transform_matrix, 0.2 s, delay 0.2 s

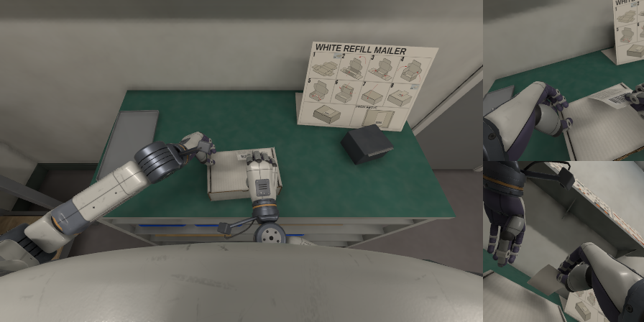R 421 -27 971, 86 8 -50, 50 5 87, 0, tips 15 40 124, 20 51 125, 5 51 125, -12 47 120, -28 49 110. L 455 94 930, 7 -42 -91, -100 -9 -3, 23, tips 15 -28 124, 21 -66 126, 4 -66 126, -12 -67 122, -27 -68 109. Base. Head 0 60. Camera 117 0 1485, 50 0 -87, 0 -100 0
right matrix: -0.094 0.498 0.862 0.421 0.996 0.049 0.080 -0.027 -0.002 0.866 -0.500 0.971; gripper: 0.000; thumb: 0.015 0.040 0.124; index: 0.020 0.051 0.125; middle: 0.005 0.051 0.125; ring: -0.012 0.047 0.120; little: -0.028 0.049 0.110
left matrix: 0.069 -0.995 0.066 0.455 -0.905 -0.091 -0.416 0.094 0.420 -0.031 -0.907 0.930; gripper: 0.023; thumb: 0.015 -0.028 0.124; index: 0.021 -0.066 0.126; middle: 0.004 -0.066 0.126; ring: -0.012 -0.067 0.122; little: -0.027 -0.068 0.109
base: 0.000 0.000 0.000
head: 0.001 1.046

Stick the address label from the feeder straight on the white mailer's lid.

right matrix: -0.094 0.498 0.862 0.410 0.995 0.079 0.063 -0.029 -0.037 0.864 -0.503 0.938; thumb: 0.016 0.052 0.120; index: 0.020 0.043 0.122; middle: 0.005 0.047 0.123
left matrix: 0.069 -0.995 0.065 0.460 -0.920 -0.089 -0.382 0.063 0.386 -0.033 -0.922 0.925; little: -0.027 -0.069 0.109
